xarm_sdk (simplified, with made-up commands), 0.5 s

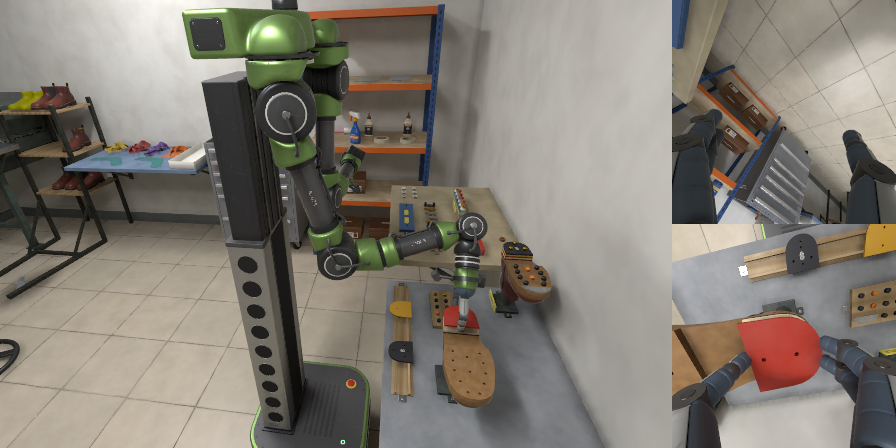R 496 -188 1018, 2 0 -100, 10 99 0, 72, tips 0 -44 145, 12 45 146, -12 45 146. L 83 564 1004, -2 48 -88, -70 -63 -33, 126, tips 0 75 145, 12 -74 147, -12 -74 147. Base. Camera 306 -954 1703, -16 86 -48, 99 16 -3
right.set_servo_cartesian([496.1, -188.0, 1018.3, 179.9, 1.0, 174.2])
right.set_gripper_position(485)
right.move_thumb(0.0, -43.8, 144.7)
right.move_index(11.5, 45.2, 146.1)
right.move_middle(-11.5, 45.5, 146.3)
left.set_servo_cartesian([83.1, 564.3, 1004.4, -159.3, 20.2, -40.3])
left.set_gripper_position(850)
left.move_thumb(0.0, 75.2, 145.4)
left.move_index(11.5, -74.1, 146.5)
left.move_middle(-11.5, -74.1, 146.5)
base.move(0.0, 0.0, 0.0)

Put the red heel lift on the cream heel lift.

right.set_servo_cartesian([495.9, -188.8, 1010.5, 179.8, 0.1, 174.2])
right.set_gripper_position(387)
right.move_thumb(0.0, -10.1, 136.8)
right.move_index(11.5, 15.2, 141.1)
right.move_middle(-11.5, 15.5, 141.3)
left.set_servo_cartesian([83.0, 564.3, 1004.3, -159.3, 20.2, -40.3])
